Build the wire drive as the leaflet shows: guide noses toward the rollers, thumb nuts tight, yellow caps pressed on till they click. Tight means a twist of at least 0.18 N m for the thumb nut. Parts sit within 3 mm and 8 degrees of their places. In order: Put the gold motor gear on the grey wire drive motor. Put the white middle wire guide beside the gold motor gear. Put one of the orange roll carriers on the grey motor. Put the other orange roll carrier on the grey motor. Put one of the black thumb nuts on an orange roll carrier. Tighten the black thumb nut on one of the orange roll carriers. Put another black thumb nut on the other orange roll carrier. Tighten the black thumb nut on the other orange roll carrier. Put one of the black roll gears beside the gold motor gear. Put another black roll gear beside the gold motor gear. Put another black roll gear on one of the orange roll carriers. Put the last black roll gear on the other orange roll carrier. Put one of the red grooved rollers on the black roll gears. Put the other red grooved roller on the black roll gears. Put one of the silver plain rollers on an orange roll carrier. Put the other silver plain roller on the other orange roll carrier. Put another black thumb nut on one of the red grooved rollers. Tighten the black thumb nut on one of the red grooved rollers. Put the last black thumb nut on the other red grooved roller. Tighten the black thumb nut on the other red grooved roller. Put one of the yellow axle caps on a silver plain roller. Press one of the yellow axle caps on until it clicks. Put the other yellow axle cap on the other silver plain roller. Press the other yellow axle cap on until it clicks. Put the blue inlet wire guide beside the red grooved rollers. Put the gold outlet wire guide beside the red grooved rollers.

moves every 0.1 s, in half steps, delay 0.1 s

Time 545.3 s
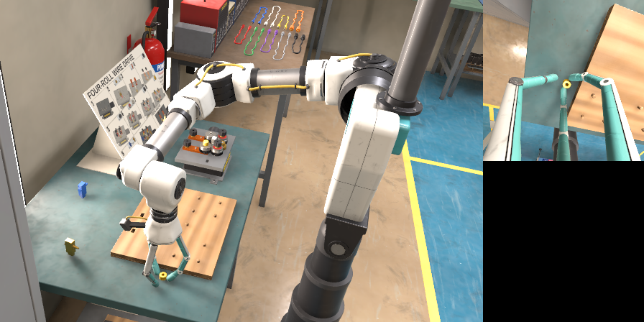C535 R481724442500600500542500591025t500481699i516509700m484509700e504632526

Rt500504499i494496498m507496498
Rt500508497i488493495m512494495
Rt500509497i486493495m514493495
Rt500498502i500502501m499503501
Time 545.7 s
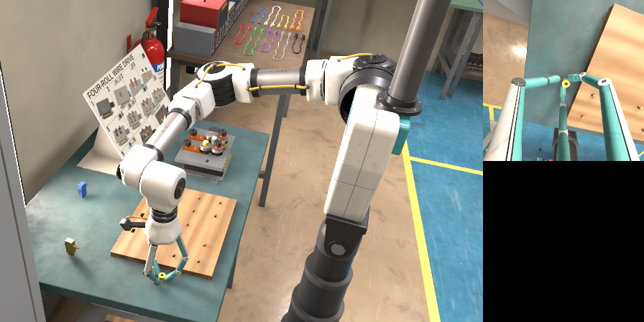C535 R481724442500600500542500591013t500489697i513504698m488504699e504632526

Rt500494503i500505501
Ri500505501m499505501
Rt500499500i499503500
hold
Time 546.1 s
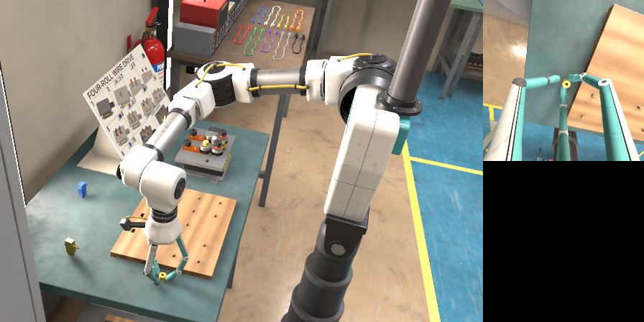C535 R481724442500600500542500591021t500484700i514509700m486509700e504632526

Ri499500500
Ri498499500m501500499
Rm502499499
hold
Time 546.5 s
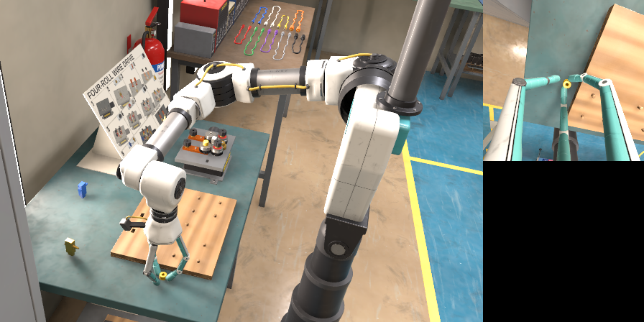C535 R481724442500600500542500591021t500485699i514510700m485509700e504632526

Ri498498499
Rm502499499
Rm502498499
hold
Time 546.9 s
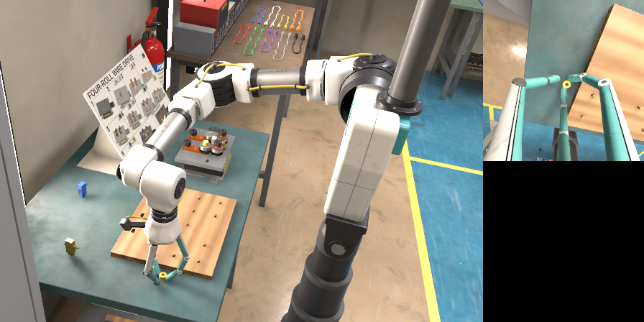C535 R481724442500600500542500591020t500485699i514508700m486509699e504632526

Rm503499500
hold
hold
hold
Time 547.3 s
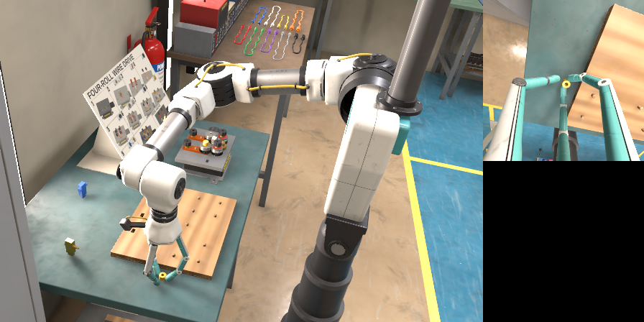C535 R481724442500600500542500591019t500485699i514508700m486508700e504632526

hold
R502492497
R502486497
R501472498i497500499m503499499
R501460498
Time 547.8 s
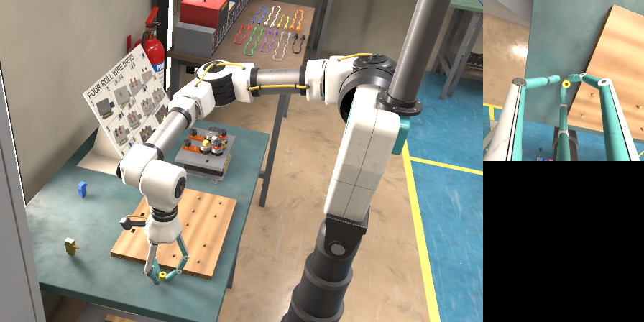C535 R481723442500600500542500591019t500485699i514508700m486508700e504632526

R501448498
R502442497m504500499
R501444498
R501454498
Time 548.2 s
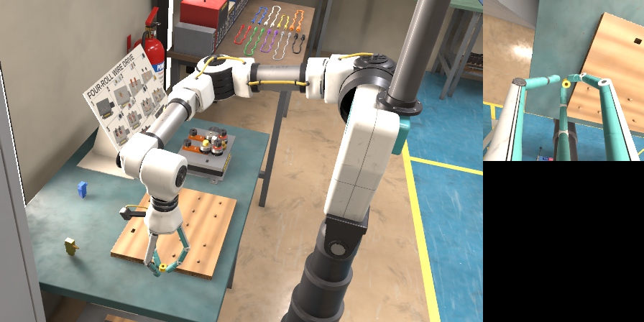C535 R481715442500600500542500591019t500485699i514508699m486508700e503628527

hold
R501486498
R502494497
hold
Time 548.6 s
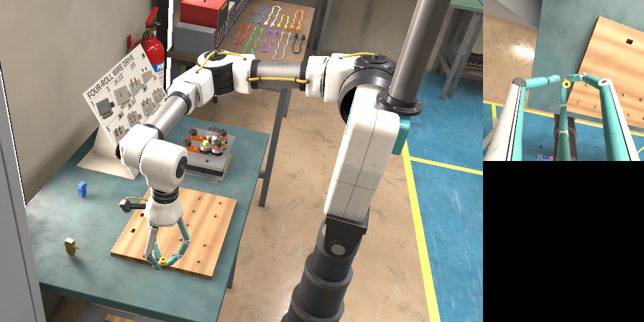C535 R481711442500600500542500591019t500485699i514508699m486508700e503625528

hold
Ri496500499
hold
R498500503493498500500
R493504515484492499500i496499499
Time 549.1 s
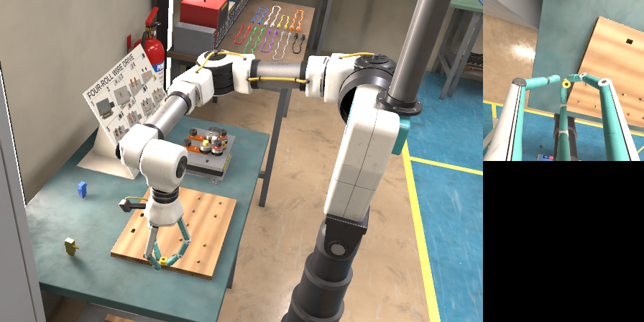C535 R481710442500600500542500591019t500485699i514508699m486508700e502625527

R490506527472488499500
R487508535465484499500
R487508535460484500500
R487510535457484501500
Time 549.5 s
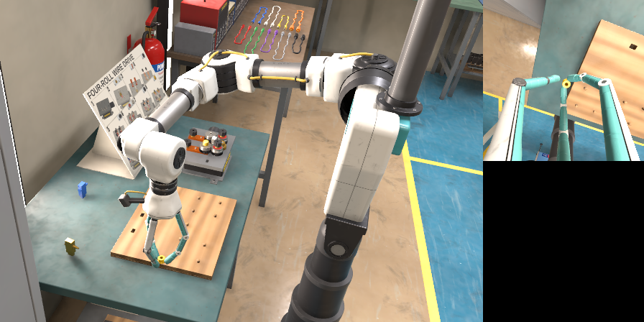C535 R479712446501599485536514592019t500485699i514508699m486508700e509630542

R487510535456484502500e567566598
R485510533455482504500e573568590
R485512533455482504500
R485510533453484506500
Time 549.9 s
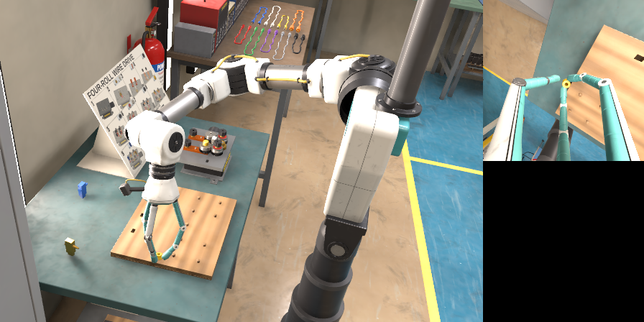C535 R477713449503593464528534590019t500485699i514508699m486508700e517638554

R485512533455486507500
R485514533454486508500m504499498
R485514533456486509500
R487516532456486509500
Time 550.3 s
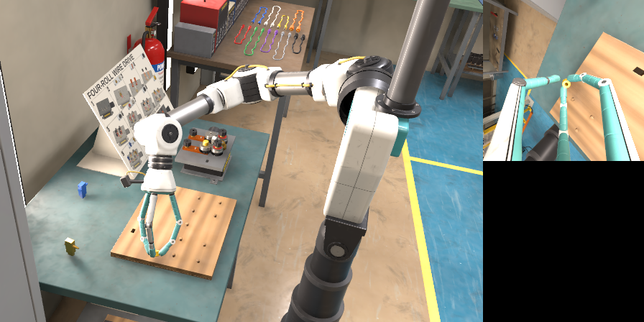C535 R475714454504581442518557580019t500485699i514508699m487508699e529649563

R487514532455488511500i495499499m504499499
R487516532455488511500
R487516532455490511500
R487516532454490513500
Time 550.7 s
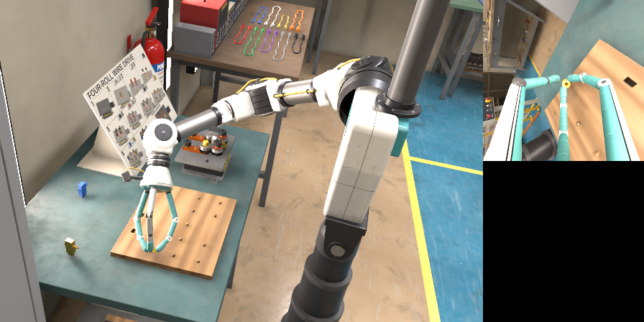C535 R472715458505564424509576564018t500485699i513508700m486508699e540660566

R486516529456492512500
R487514527461494513500i496500499m504499500
R490512522472496510500
R494506513483498508500
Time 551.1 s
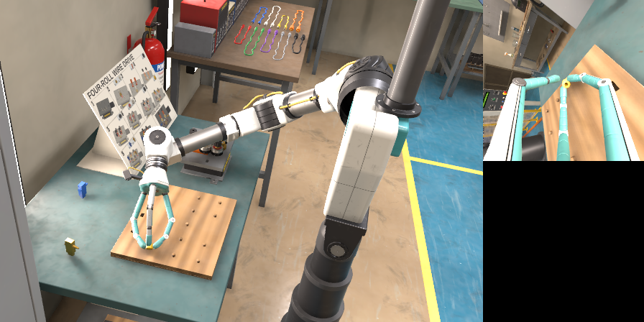C535 R470717463506542409500591542018t500485699i513508700m486508700e547671562

R500498500500500500500
hold
hold
hold
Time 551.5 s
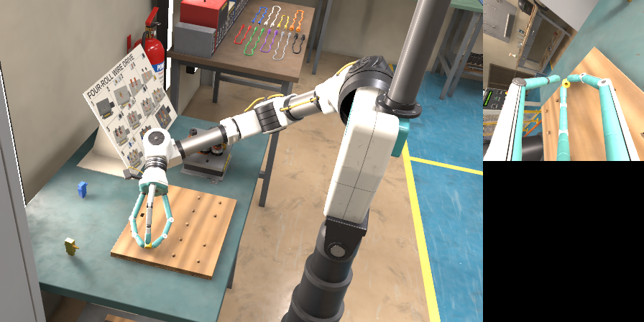C535 R469716463506542409500591542018t500485699i513508700m486508700e547671562

hold
Rm505499498
R504500498e489478514
Re479456525
Re471440534
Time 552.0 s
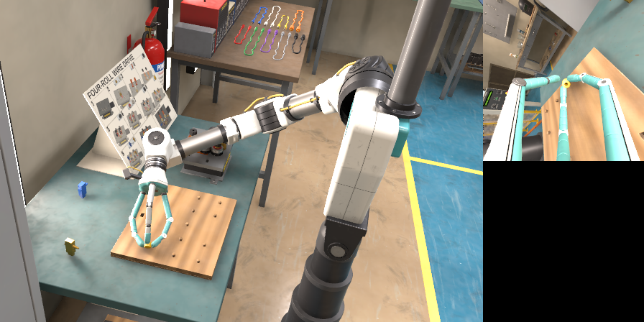C535 R469717463506542409500591542018t500485699i514508700m487507699e547670562

Rm504500499e466434530
Re468434527
Re467434522
Re467436517
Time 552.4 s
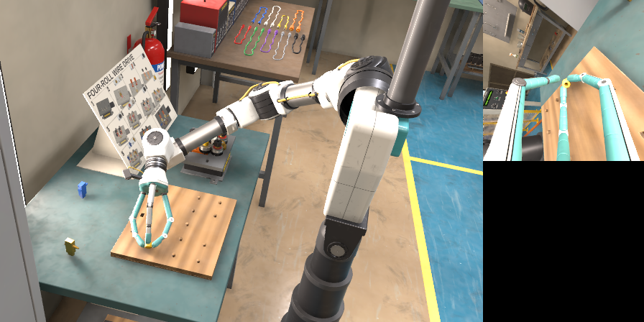C535 R470716463506542409500591542018t500485699i514508700m487508699e540657568

Re467436514
Re465436510
Re464432508
Re463436502
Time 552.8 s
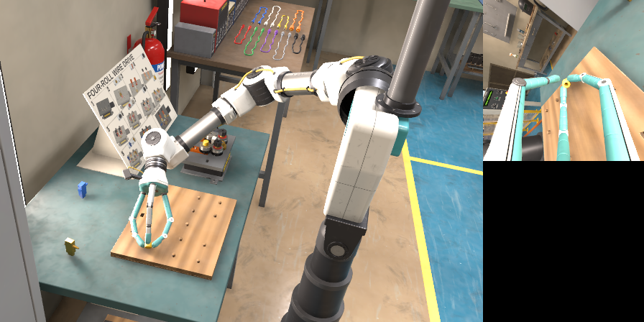C535 R470716463506542409500591542018t500485699i514508700m487508699e536649570

Re463436498
Re464438493
Rm505500499e466442490
hold
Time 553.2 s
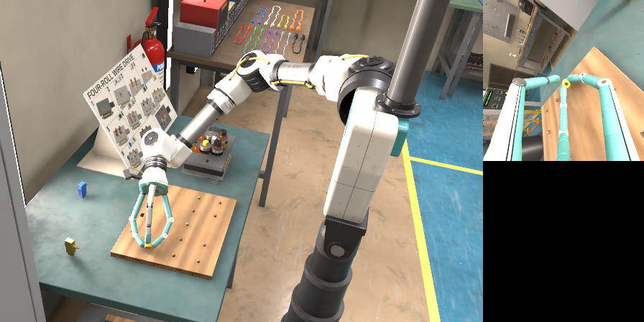C535 R470716463506542409500591542018t500485699i514508700m487508699e530639570

hold
hold
R501498498
hold
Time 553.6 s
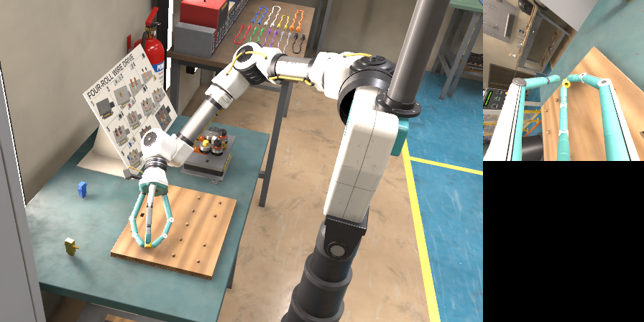C535 R470717463506542409500591542018t500485699i514508700m487508700e527634569

Ri495500499
hold
hold
R501502503496498502500
R500506507490498505500
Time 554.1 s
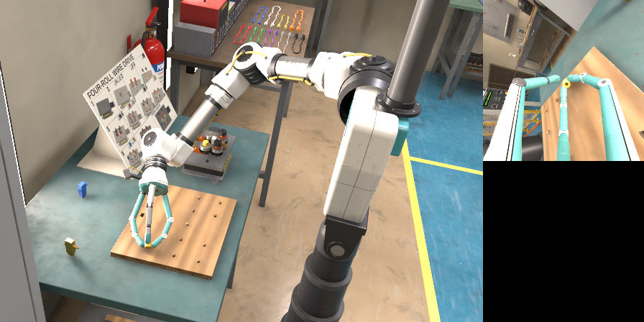C535 R469717463506542409500591542019t500485699i514508700m487508700e527634569

R499506509m504499499
R498502506493500503500i495499498
hold
hold
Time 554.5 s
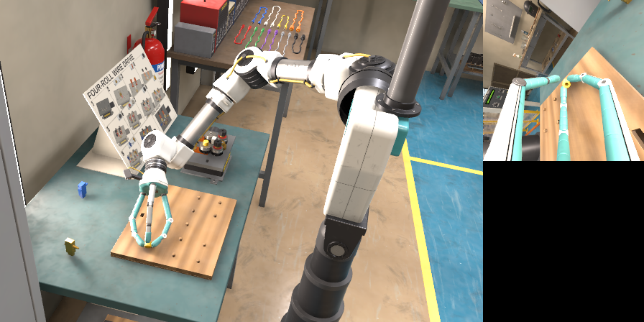C535 R469717464506538408498593538019t500485699i513508700m486508700e529637569

hold
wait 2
R502502497i496499499m505499498
R502506497
R502508497
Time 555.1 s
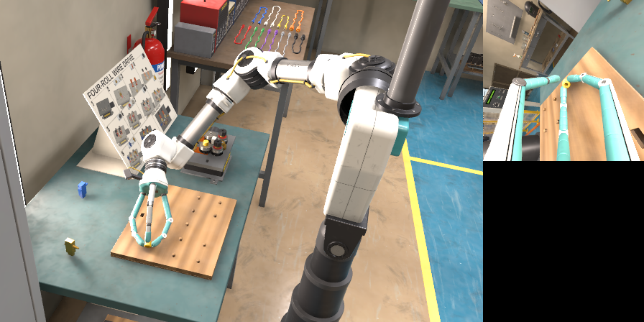C535 R469717465506538407498593537018t500485699i513508699m486508700e529637569

R501506498m505499499
hold
hold
hold
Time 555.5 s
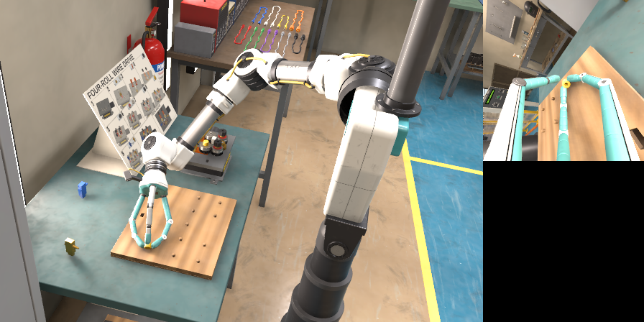C535 R469719465506538408498593537018t500485699i513507699m487508699e529638568

R502498497t500496500i500502500m501501499
Rt500493500i503504500m498503499
Ri503504499m497503499
Ri503503500m496503500
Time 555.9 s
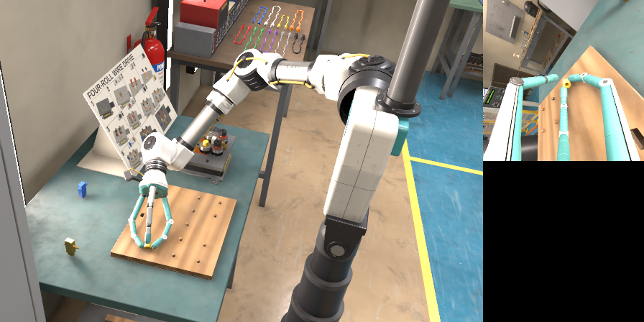C535 R469719464506538407498593537027t500478699i516510699m485510698e529638568

Ri503502500m496501501
Ri503501501
Ri503501501m498500501
Ri503501501
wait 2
R501498498
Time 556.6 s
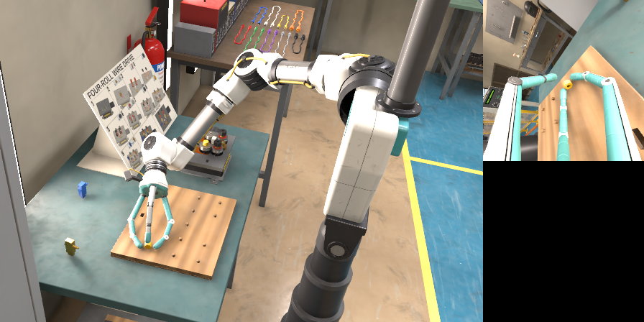C535 R469719464506538408498593538032t500478699i520511700m481511700e529638568

R501496503
R501494510
R500492514e501492506
R502490516i499500500
R500490514
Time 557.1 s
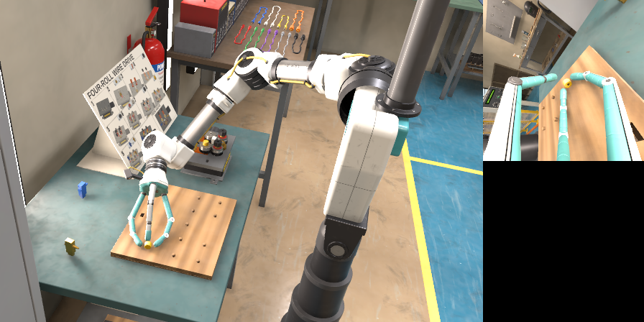C535 R469718466506538408498593537033t500478699i520512700m481511700e529638569

R501492513
R499494509
hold
hold
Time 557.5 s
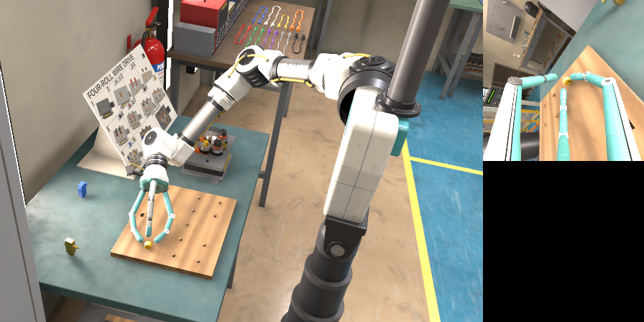C535 R469717469506538408498593537032t500478699i520511700m481511700e530636570

hold
R503482502528500501500e502460516
R502464504560500503500e490402520
R502446489589500505500e457334493
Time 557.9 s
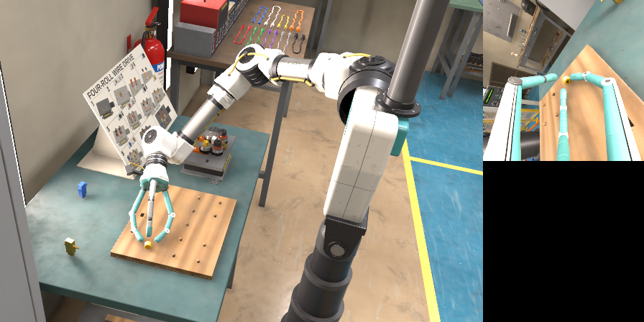C535 R469716470506548413498588548032t500478699i519512700m481511700e529631572

R502444468604498508500e415288436
R503454447611498510500e390276364
R501470439611500510500e384288296
R503492444606502509500e400334264
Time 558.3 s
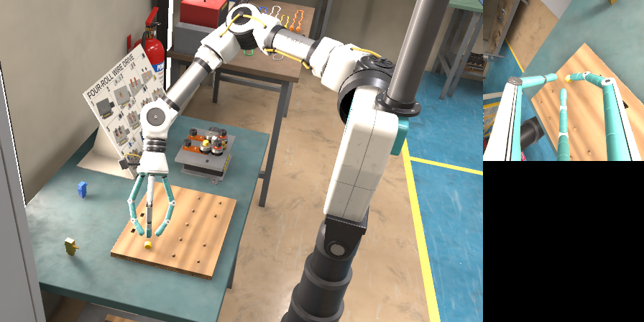C535 R470712466504585447494553585032t500478699i519511700m481511700e519606564

R502512456597502508500e422400264
R500518471574502507500e452454321
R499512487544502505500
hold
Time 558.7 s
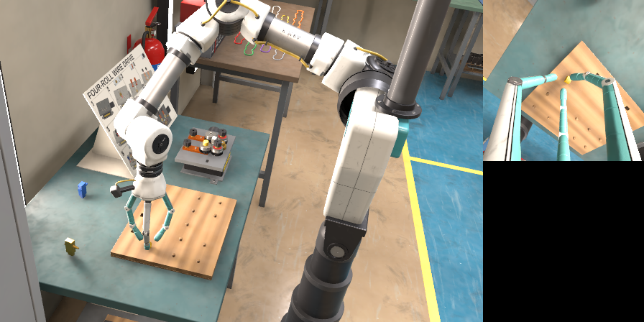C535 R469714462500600495493505600032t500478699i519511700m481511700e504584527

R503500502
hold
hold
hold
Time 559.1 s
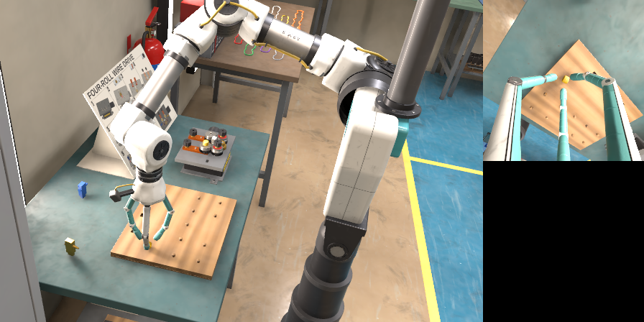C535 R469714463500600500494500600032t500478699i519511700m481511700e503583522

hold
R502500494
hold
R503500495
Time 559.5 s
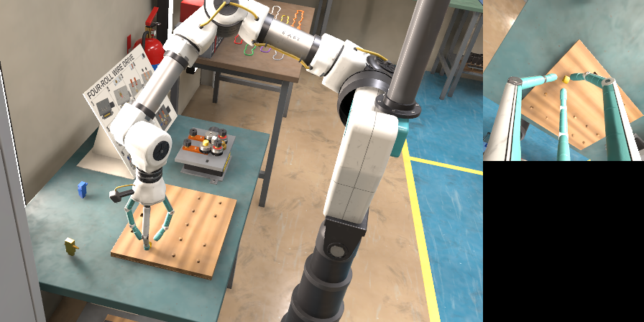C535 R469715463500600500494500600032t500478699i519511700m481511700e503583522

hold
hold
hold
hold
R500506496500506500500
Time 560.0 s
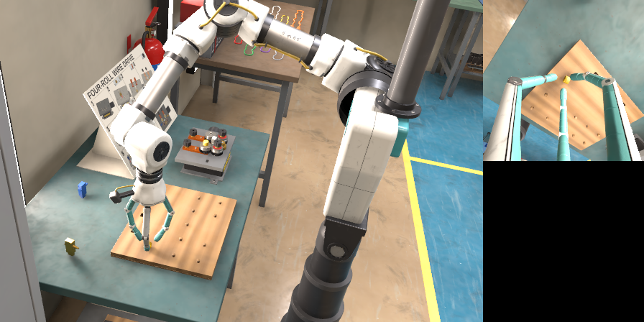C535 R469715463500600500494500600032t500478699i519511700m481511700e503584521

R500514496501512498500e494526506
R500522496501514498500e493532507
R499524497e492540512
R501522498e493536510
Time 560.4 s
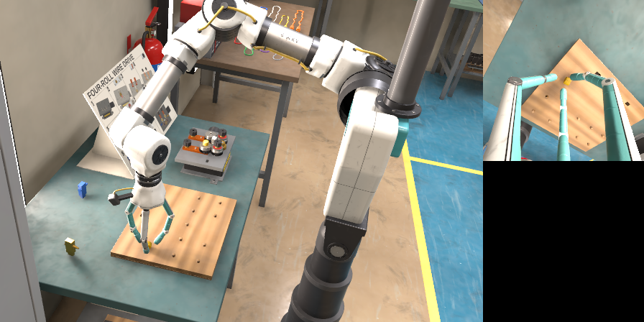C535 R469717462500600500500500600032t500478699i519511700m481511700e503586521

R501516498e495532511
R501510498
hold
hold
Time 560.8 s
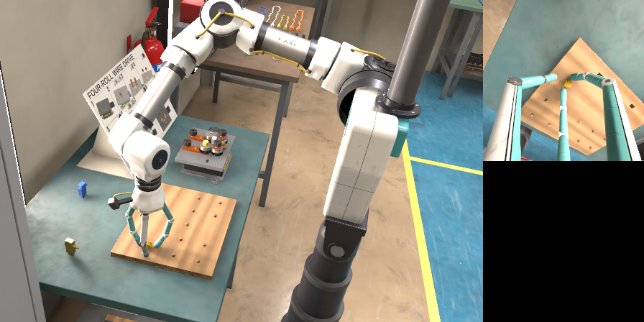C535 R469720462501600500501500600032t500478699i519511700m481511700e502591523

hold
hold
hold
R501496498
R500496500
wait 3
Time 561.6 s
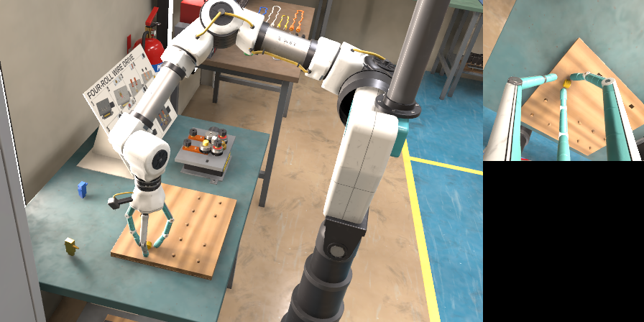C535 R469720463500600500501500600032t500478699i519511700m481511700e502591523

Rt500503500i497498500m503499500
Rt500505500i495497500m505498500
Rt500505500i495497500m505497500
Rt500501499i498499499m502499499
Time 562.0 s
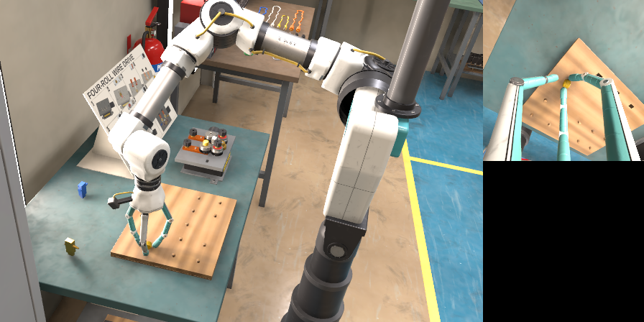C535 R469720463500600500501500600024t500482699i516509700m484509700e502591523

Rt500505498i493496497m507496497
Rt500509497i488493495m512493495
Rt500510497i486492495m514492495
Rm513495496
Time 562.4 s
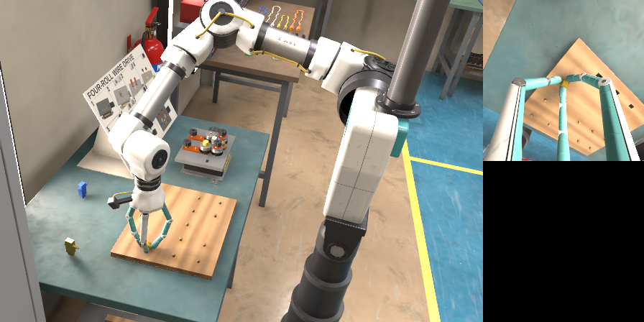C535 R469720463500600500501500600012t500490697i513505698m487504698e502591523

hold
Rt500502500
Ri488497496
Rm512497497
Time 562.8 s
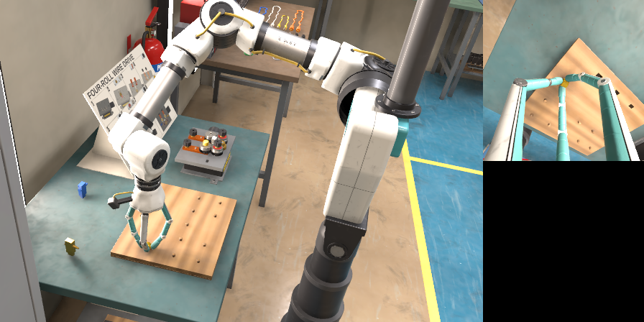C535 R469720463500600500501500600011t500491696i513504698m487503698e502591523

Rt500501500i489498497m511498497
Rt500499501i491499498m509499498
Rt500498501i493500499m507500498
Rt500497501i495501499m504502499
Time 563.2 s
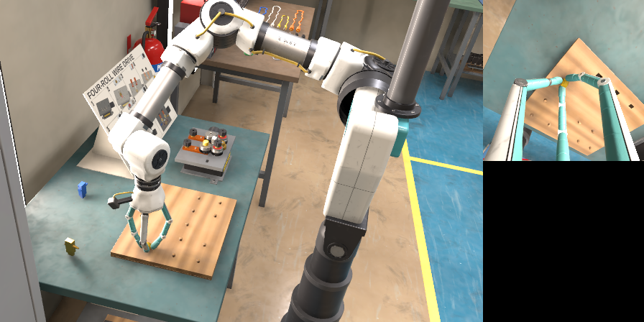C535 R469720463500600500501500600012t500490698i513504699m487504698e502591523

Rt500496501i497501500m503502500e501508510
Rt500495502i500503501m500504501e500516514
Ri500504501m500504501
R503498499500502500500
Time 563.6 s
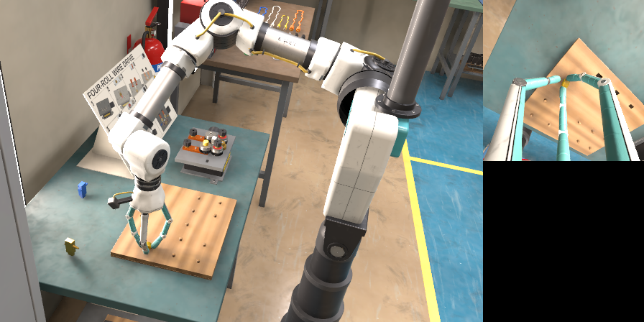C535 R469720463500600500501500600019t500485699i514507700m486507700e502592524

hold
R502498497m501500500
Rm502500500
R501496498
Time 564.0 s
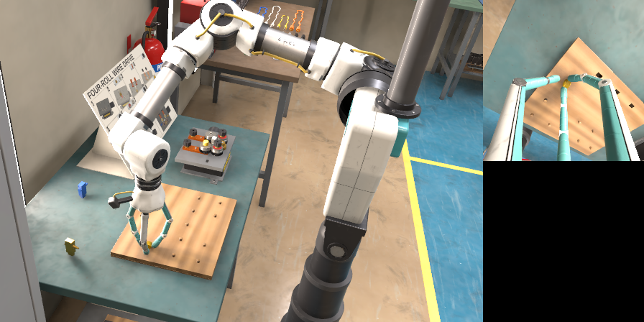C535 R469720463500600500501500600021t500484700i514509700m485509700e502593525

R501492498i498499499m502499499e502502511
R503484499e502508516
R502474497m502499499e504504519
R501468498e504502519
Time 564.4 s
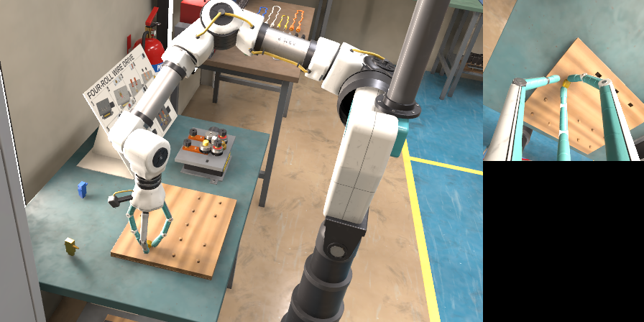C535 R469719463500600500501500600020t500484700i514509700m486508700e502593526

R501468498
R501472498
Ri498499500
Ri498499499m503499499
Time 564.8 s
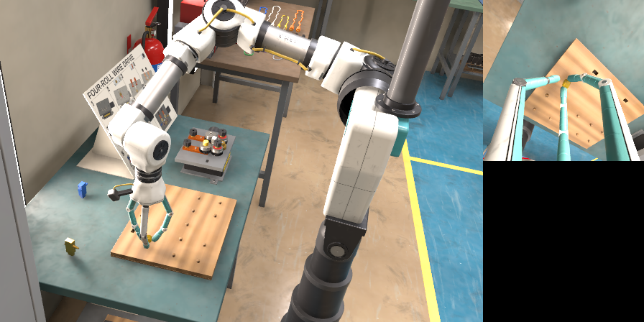C535 R469714463500600500501500600020t500484700i514508700m486508700e503591529

hold
Ri497499499
Rm503499500
hold
